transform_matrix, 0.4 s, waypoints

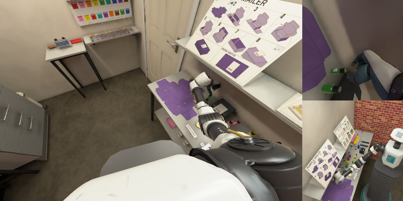R 444 -619 96, -37 -37 -85, 52 -84 14, 17, tips 15 24 125, 15 70 125, 7 43 74, -10 40 66, -22 39 60. Base. Head -14 55. Camera 63 -23 711, 55 -14 -82, -24 -97 0
matrix: 0.771 0.519 -0.368 0.444 0.389 -0.842 -0.373 -0.619 -0.504 0.145 -0.852 0.096; gripper: 0.017; thumb: 0.015 0.024 0.125; index: 0.015 0.070 0.125; middle: 0.007 0.043 0.074; ring: -0.010 0.040 0.066; little: -0.022 0.039 0.060
base: 0.000 0.000 0.000
head: -0.245 0.961

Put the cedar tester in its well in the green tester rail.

matrix: 0.770 0.523 -0.366 0.440 0.390 -0.839 -0.378 -0.620 -0.505 0.149 -0.850 0.062; gripper: 0.018; thumb: 0.015 0.024 0.124; index: 0.015 0.070 0.126; little: -0.021 0.039 0.060
